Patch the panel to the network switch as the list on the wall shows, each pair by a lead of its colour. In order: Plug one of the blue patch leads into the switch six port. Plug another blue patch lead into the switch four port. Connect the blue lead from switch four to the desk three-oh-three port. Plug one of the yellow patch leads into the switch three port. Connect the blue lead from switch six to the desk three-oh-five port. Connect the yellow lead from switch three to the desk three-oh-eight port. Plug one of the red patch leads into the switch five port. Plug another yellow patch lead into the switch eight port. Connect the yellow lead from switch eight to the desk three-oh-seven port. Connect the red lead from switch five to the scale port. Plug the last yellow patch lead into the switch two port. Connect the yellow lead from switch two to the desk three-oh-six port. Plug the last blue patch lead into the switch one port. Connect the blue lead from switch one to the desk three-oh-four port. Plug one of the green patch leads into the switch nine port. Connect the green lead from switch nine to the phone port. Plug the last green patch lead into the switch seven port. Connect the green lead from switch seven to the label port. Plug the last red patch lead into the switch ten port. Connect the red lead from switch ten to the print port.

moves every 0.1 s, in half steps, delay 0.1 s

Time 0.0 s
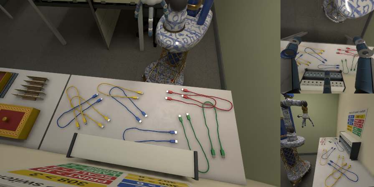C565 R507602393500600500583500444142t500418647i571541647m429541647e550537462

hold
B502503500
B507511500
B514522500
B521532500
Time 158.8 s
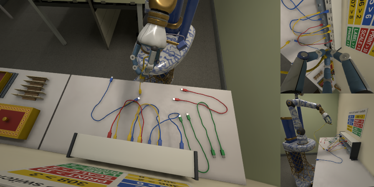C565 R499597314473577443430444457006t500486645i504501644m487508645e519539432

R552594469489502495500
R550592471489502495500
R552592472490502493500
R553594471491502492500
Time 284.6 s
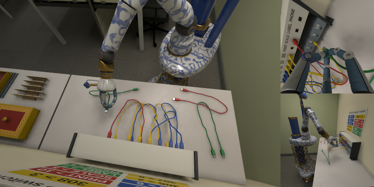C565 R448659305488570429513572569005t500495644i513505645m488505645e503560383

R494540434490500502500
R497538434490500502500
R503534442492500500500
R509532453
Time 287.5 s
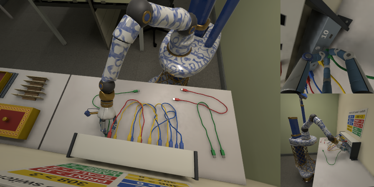C565 R447672277490565424511576564005t500495643i512506645m487506645e494578370

Ri479493487
R500500497m522494487
R498500493
R500500492
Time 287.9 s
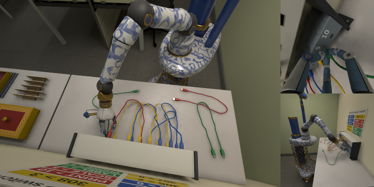C565 R447672276492566426510575566005t500495644i513505645m488506645e496578367

R500498492
Rm521494488
hold
hold
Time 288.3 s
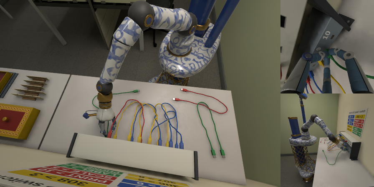C565 R447672276492566426510575566005t500495643i513505645m488506645e496578367

hold
R498502493t500508496i473490482m527490482
R498502490t500506497i479491487m521491487
R500500494t500502499i492497496m508497496
R501500499t500499500i501500500m499500500
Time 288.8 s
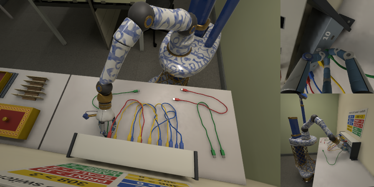C565 R446672275492566426510575566005t500496643i513505645m487506645e496579366

R500500500t500498500i501501500m499501500
R501500501t500497500i501501500m499501500
R502498507493502502500t500497501i501501500m498501500
R503498514483504503500t500496501i502502500m497502500
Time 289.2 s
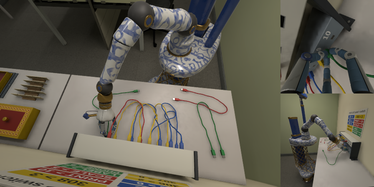C565 R447672275492566425510575565010t500493643i515507646m486507646e496579367

R503498517480504503500t500497500i502502499
R503498517483502503500t500497500m499500500
R502498510489502503500t500494501i500501500m501500500
Rt500493502i499500501
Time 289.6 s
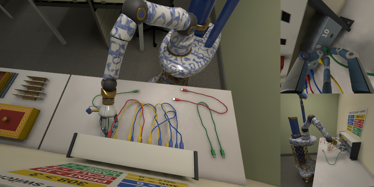C565 R447672279488556418510583555016t500489644i517509645m483508646e490579375

Rt500493502i499500501m500501501
Rt500500502i500501501m501500501
Rt500503501i496499501m503499501
Rm504498500
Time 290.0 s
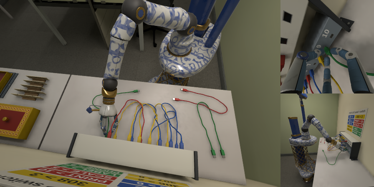C565 R447672279487554417510584554018t500485647i516509647m485509647e490579376

Rt500505500i496498500m505498500
Rt500505500i495497500m505497500
Rt500505500i495497500m505497500
Rt500505500i495497500m505497500
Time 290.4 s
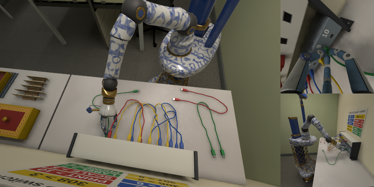C565 R447672279488555417510584554008t500490647i511507647m489506647e490579376

Rt500505500i499499499m501500499
Rt500502499i495497497m505497497
Rt500503497i491495495m509495495
Rt500504497i490495495m510494495
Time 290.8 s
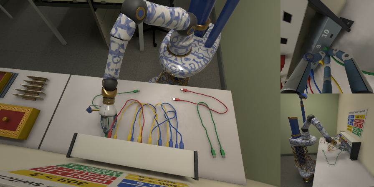C565 R447672279487555417510584554002t500494646i510505647m491505647e490579376

hold
Rt500502500i494498498m505497498
hold
hold
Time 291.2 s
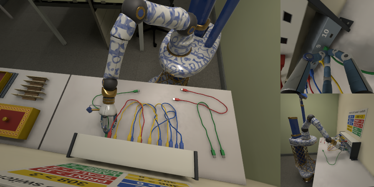C565 R447671279488555417510584554001t500494646i509505647m492505647e490579376

hold
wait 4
R501500493
R503502489
R503502486
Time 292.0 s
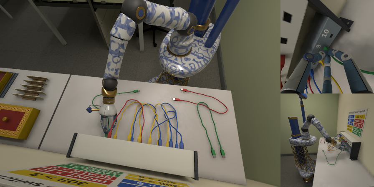C565 R447672279487555417510584554001t500495646i509505647m492506647e490579376

R501502484
R501502484t500501499
hold
hold
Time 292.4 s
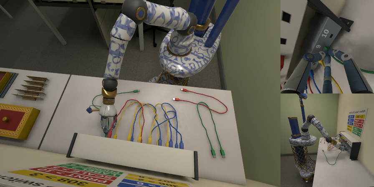C565 R447672279487555418510583554002t500495646i509506647m492507647e490579376

R502500483
R504500479
R504500476m505495497
R502502480
Rt500503498i491494495m509493495
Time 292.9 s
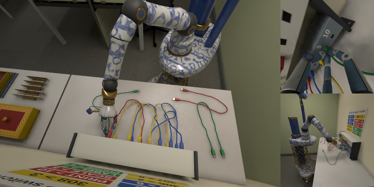C565 R447672277487555418510583554002t500495646i509507647m491507647e490579375

hold
hold
R501500490t500501500i493494496m508494496
R500500497t500494501i499498498m501498498
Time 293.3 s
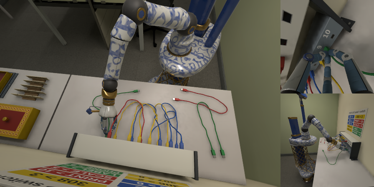C565 R447671277487555418510583554002t500496645i509507647m491507647e490579375

R499500499t500487501i505502499m494502499
R500498497t500486501i508504499m492504499
R500498500t500490501i509504500m491504500
R500500503i505503501m495502501
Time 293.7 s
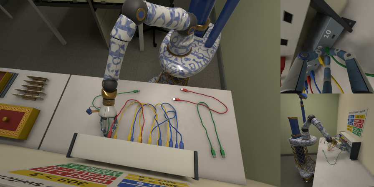C565 R447671277488555417510584554017t500483646i514508646m486508646e490579375

R499502504
R500500503
R500500503
hold
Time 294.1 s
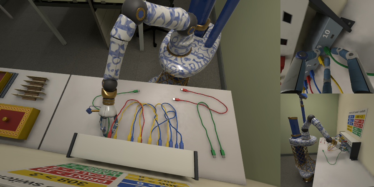C565 R447671278488555417510584554024t500480647i518510647m482510647e490579376

hold
hold
R503490517
R505478535500498500500
R507468548500494500500
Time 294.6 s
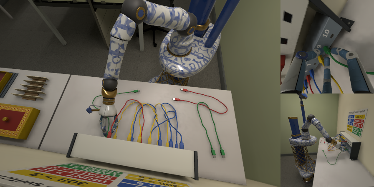C565 R448670280488554417509584554024t500480647i518510647m482510647e490576378

R507462554501486499500
R507452565503478500500
R510446573503472500500
R514456583503460500500
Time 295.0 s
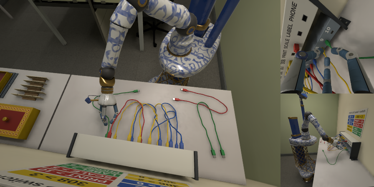C565 R449661293497555417502583555024t500480647i518510647m482510647e494567386

R517470586503448500500
R520490583506440500500
R523506577506434500500
R524518573506432500500
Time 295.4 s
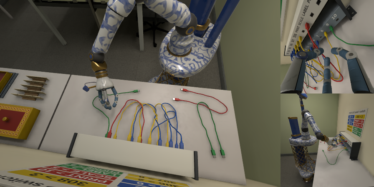C565 R454655310524557421483582555024t500480647i517510647m482510647e493567390

R524526570506434503500
R525528566504434501500
R525528563504434501500
R525530560503434503500
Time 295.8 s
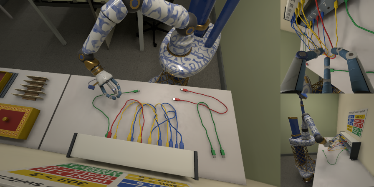C565 R461661328560560448454580539024t500480647i517510647m483510647e485579389

R528532560503434503500
R529538556503434503500
R529546550502436504500
R529558536502442504500
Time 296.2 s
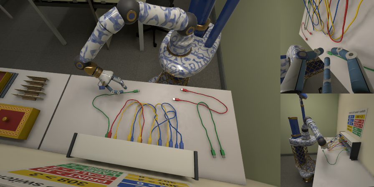C565 R467667340575562478440578517024t500480647i517510647m483510647e482585385

R526566519503452503500
R519556507501466501500
R513536501500480503500
R507518501
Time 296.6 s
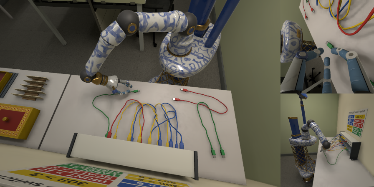C565 R472680346577564505436577495024t500480647i517510647m483510647e482593377

hold
R500500500500500500500
hold
R504502498
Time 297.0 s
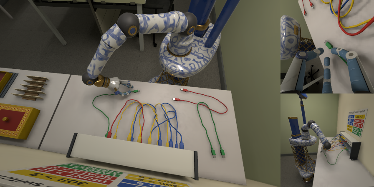C565 R473682346576565508436576493024t500480647i517510647m483510647e482594376

R517508497
R531516494
R532520495
R524520498
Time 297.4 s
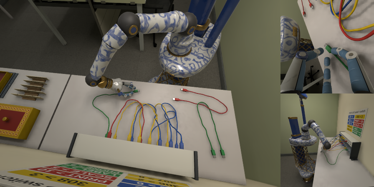C565 R479686345576565508436576493024t500480647i517510647m483510647e483593375

R514520500
R508518500
R504510501
hold
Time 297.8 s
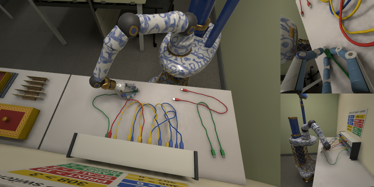C565 R481689345576565508436576493021t500480647i517507646m483507646e483593375

R501506501501500499500t500505500i496500501m504501501
Rm504501501
Rt500505500i496501501m504501501
Rt500505500i499503501m501503501
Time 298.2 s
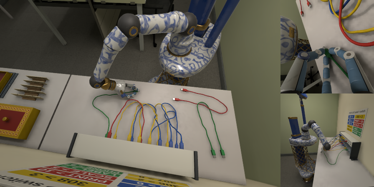C565 R481689345576564508436577493014t500485647i514505646m486505646e483594375

Rt500505500i500504500
Rt500505500
Rt500505500
Rt500502499i496501499m504501499
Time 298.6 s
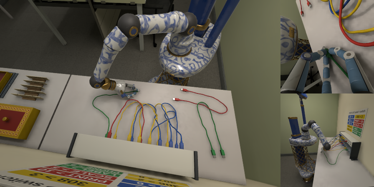C565 R481689345576564508436577493011t500490647i515505646m486505646e483594375

Rt500505497i491498497m509498496
Rt500508494i487496494m514495493
R500498500t500509495i487496494
R500488500
R500478500t500506497i487496494
R500472500m514495493
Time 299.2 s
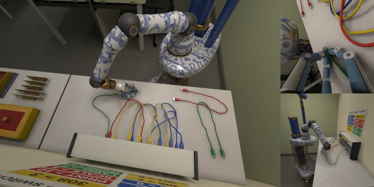C565 R481687345576564508436577493007t500493645i513505646m487504646e483592375

R500474500
R500478500i486495493
R500484500
Rt500504498
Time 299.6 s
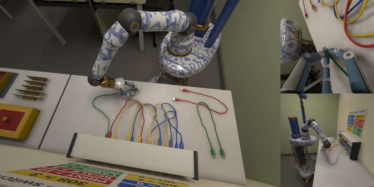C565 R481682345576564508436577493007t500493645i513505646m487505646e484589376

Rm514496493
Ri486496493
hold
R499490501500510500500t500508495i481493489m519493489
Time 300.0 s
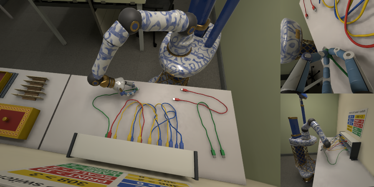C565 R481682345576564508436577493007t500493645i513505646m487505646e484589376

R499470501500528500500t500509495i480492488m520492488
R491454495499542499500m521492488
R480450478500548497500i480493488
R465446461500552497500i479493488
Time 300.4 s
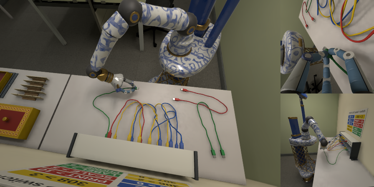C565 R479673342576564487437577511006t500494644i513505646m488504646e485581382

R454442447499556499500
R448440442497558497500m521493487
R446440437497560497500t500507496
R446442435499562499500
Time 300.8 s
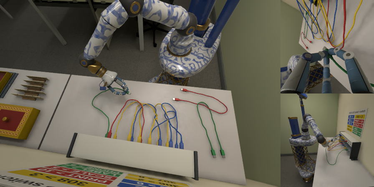C565 R469662331566562459447578533006t500494644i513505646m488504646e487577386

R445444433499562499500
R445448433496560499500
R443452429496562499500
R443458426497562500500m522493487
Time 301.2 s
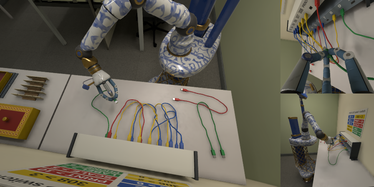C565 R455650315542561433469579552006t500494644i513505646m488504646e491570388

R443462423497562500500i478493487
R448472425496560502500
R455482429496554502500t500507497m521494488
R468500433499544501500i478494488
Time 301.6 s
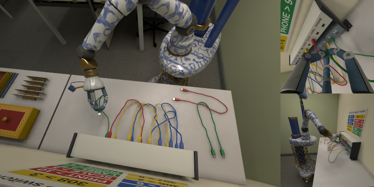C565 R442643299509560420495580559006t500494644i513505646m488505646e497565385

R477516434499536501500i478494487m522494487
R489524445499528501500
R496522460499520501500t500506497i479494488
R499514475500510503500
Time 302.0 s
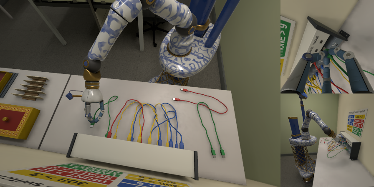C565 R437646286489559420510581558006t500494645i513505646m488505646e499566379

R500506492500504503500
hold
hold
Rm522494487
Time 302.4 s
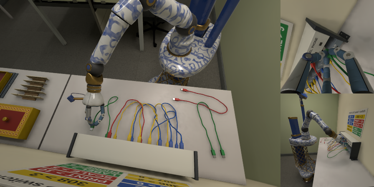C565 R437647284486559420511581557006t500494645i513505646m488505646e499566378

R498498493i478494487
R497496483501498499500
R495496479
R497498480t500505497
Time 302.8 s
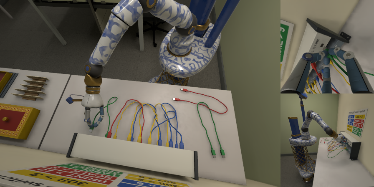C565 R437647282487559420511581558006t500494645i513505646m488505646e499567376

R497498483
R497498483
R498500487i478495487
hold
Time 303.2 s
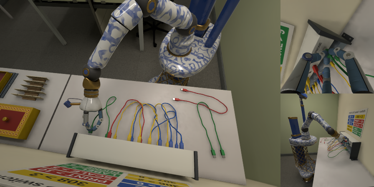C565 R436647278487559420511581558006t500495644i513505646m488505646e499569373

Rt500504498
Rm523494487
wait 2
R500500494t500511494i468489477m532488477
R498500490t500516490i463485469m537485469
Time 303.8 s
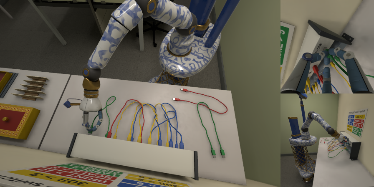C565 R436646278487559420511581558005t500495644i513505645m488505646e499570373

R497502486t500516490m537485468
R498504484i463485468m537485467
R498506482t500514491m536485469
R498508479t500513491
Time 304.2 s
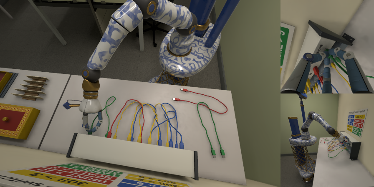C565 R436646276487559420511581558004t500497643i512506645m488506645e499570372

R497506480t500513492i463485469
R495504487t500519485i467482473m533482472
hold
R498506487
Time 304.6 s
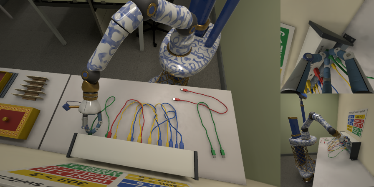C565 R435646275487559421511581558003t500498642i512506645m488506645e498571371

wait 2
R498504493500498500500t500509494i482490489m519490489
R500502497t500500501i499500500m501500500
R500500497t500499500i500501500m500501500
R500500497t500499500i501501500m499501500
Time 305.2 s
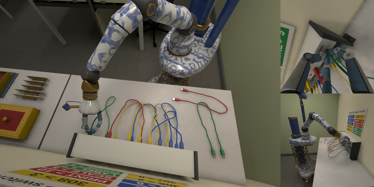C565 R435646275488559420510580558005t500497643i513505646m487506646e498571371

R502500504t500498499i501501499m499501499
R502496513t500497500m499501500
R502494518t500489502i504504500m496503500
R502494518t500488503i504504501
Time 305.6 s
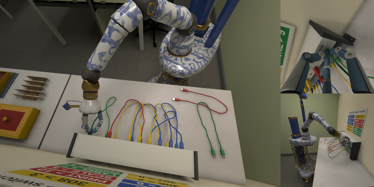C565 R436646276488559420510581558010t500495642i515507645m485507646e499570372

R502496513t500490503i503503501
Rt500494502i500501501m500501501
hold
hold
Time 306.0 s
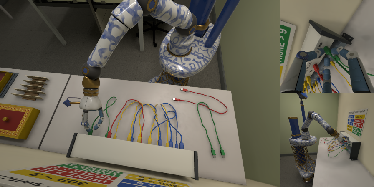C565 R436645279488559420510581558024t500482646i518510647m482510647e499568374

Rt500499500
hold
R502490510
R503476523
R505464535502494507500
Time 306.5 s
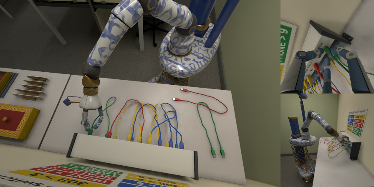C565 R436644280488559420510581558024t500481646i518510647m483510647e500568375

R508458544503484517500
R519454552508476527500
R538454559512468534500
R562466557516466532500
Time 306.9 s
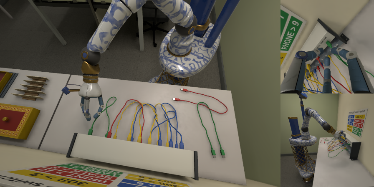C565 R440634291489560421489578561024t500481646i518510647m483510647e504560381

R584480551520468528500
R601492545523472522500
R608498540524474521500
R611502540526472519500
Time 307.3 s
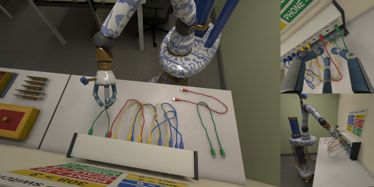C565 R459631302492570429460563566024t500481646i518510647m483510647e518548389

R613502539526472516500
R612502536523472517500
R611506532522470515500
R614510523520468517500
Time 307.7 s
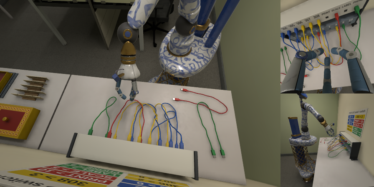C565 R487632311495581442436542564024t500481646i518510647m483510647e540539397

R616514515517468517500
R619518503512466517500
R614524493509464517500
R611528482505466515500
